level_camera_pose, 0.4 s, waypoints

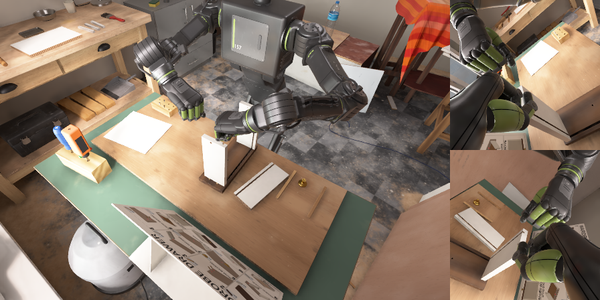R -83 492 559, 10 99 -9, 79 -14 -59, 0, tips 35 65 102, 21 42 64, 5 40 64, -10 38 59, -22 38 54. L 18 511 497, -13 99 7, 83 14 -54, 0, tips 35 -65 102, 21 -42 64, 5 -40 64, -10 -38 58, -22 -37 54. Base. Camera 1594, 1 74 67, 100 -1 0
R479623390510599491579486441000t500500500i500500500m500500500r500500500l500500500 L504628374487599507583514446000t500500500i500500500m500500500r500500500l500500500 B500500500

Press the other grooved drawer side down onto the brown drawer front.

R485630387511599492582487444000t500501500i500500501l500500501 L503630375t500500501m500499499
